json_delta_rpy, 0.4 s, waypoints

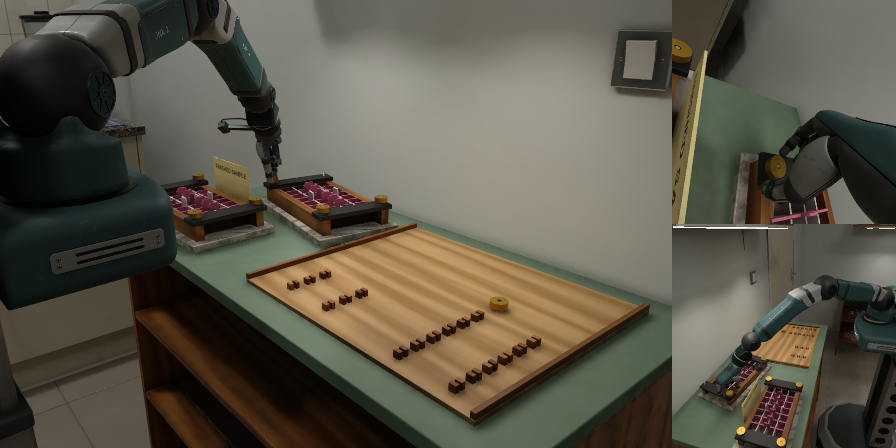R 649 473 900, 7 -7 -100, 70 71 0, 24, tips 15 20 124, 15 74 126, 6 43 74. Base. Camera -123 -663 1254, 61 72 -33, 76 -65 -1

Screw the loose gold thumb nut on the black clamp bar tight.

{"arm": {"position": {"x": -2.1, "y": 1.0, "z": 0.1}, "rotation": {"roll": -11.2, "pitch": -11.0, "yaw": 20.4}, "thumb": {"thumb_x": -0.4, "thumb_y": -0.2, "thumb_z": -0.2}, "index": {"index_x": 0.6, "index_y": 0.2, "index_z": -0.1}, "middle": {"middle_x": 0.0, "middle_y": 0.1, "middle_z": 0.3}}}
